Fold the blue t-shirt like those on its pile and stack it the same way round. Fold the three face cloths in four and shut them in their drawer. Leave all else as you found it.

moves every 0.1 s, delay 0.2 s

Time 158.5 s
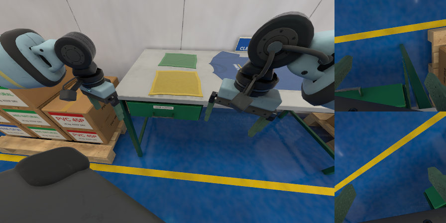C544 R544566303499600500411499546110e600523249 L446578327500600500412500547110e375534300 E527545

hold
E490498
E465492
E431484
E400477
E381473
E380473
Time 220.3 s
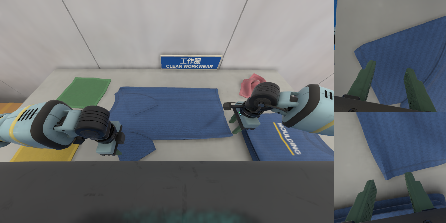C554 R580624313500600500501500600044e637556261 L452624288500600500501500600044e376565275 E500555

R502513495 L504513486
R502513496 L503514488
R502514497 L503515490
R501514499 L502515494
R500515499 L501515496
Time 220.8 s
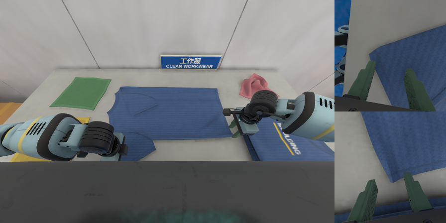C554 R581630310500600500501500600041e637558259 L454631280500600500501500600044e378570274 E500555

R500515500 L501515497
R500514500 L500515498
R500512500 L500513499
R500509500 L500510500
R500505500 L500505500
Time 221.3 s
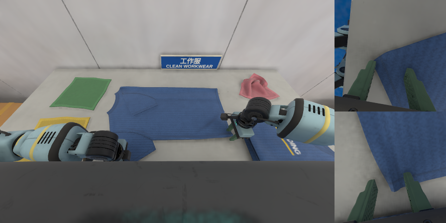C554 R581638310500600500501500600041e636561260 L454638278500600500501500600044e378574273 E500555

L500504500500500500497
hold
hold
hold
hold
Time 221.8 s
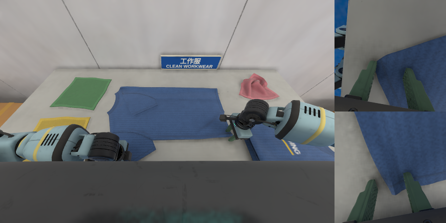C554 R581639310500600501501499600040e636562260 L455640278500600500501500600041e378575272 E500555

R500503500499500500496 L500503500500500500497
hold
hold
hold
R500503499499500500496 L499503501499499500495
hold
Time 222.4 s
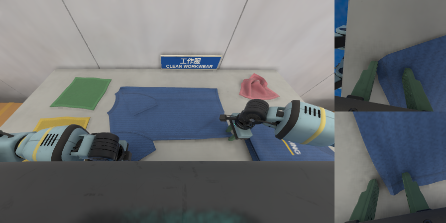C554 R581639311500600501501499600036e636562260 L455640278500600500502500600038e378575272 E500555

hold
hold
R500503498499500500496 L499503500500500500497
hold
hold
hold
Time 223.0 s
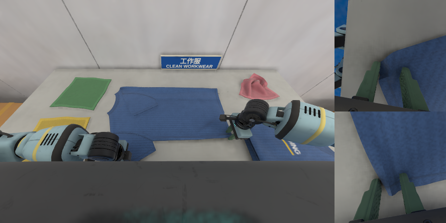C554 R581639311500600501501499600029e636562260 L455640278501600500501500600031e378575272 E500555

R500503499499500500496 L499503500500500501495
hold
hold
hold
R500502498499500500496 L500503500499499500496
hold
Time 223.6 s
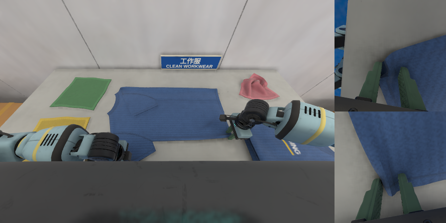C554 R581639311500600501501499600025e636562260 L455640278500600501501499600026e378575272 E500555

hold
hold
R501503499499500500496 L499503500500500500496
hold
R500502499
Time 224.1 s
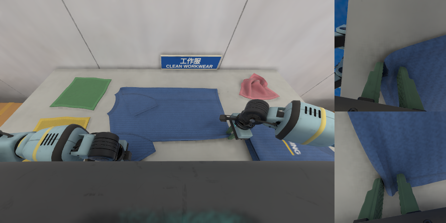C554 R581639310500600501501499600017e636562260 L455640278500600500501500600019e378575272 E500555

hold
R500502499499500500496 L499503499499500501496
hold
hold
L500503500500500500500
R500502499499500500497 L500503500500500500496
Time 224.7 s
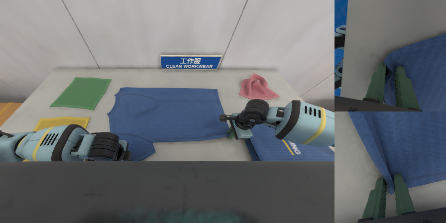C554 R581639310500600501501499600014e636562260 L455640278500600500501500600015e378575272 E500555

hold
hold
hold
R500502499500500500497 L499503500499500500497
L499503500499500500497
hold
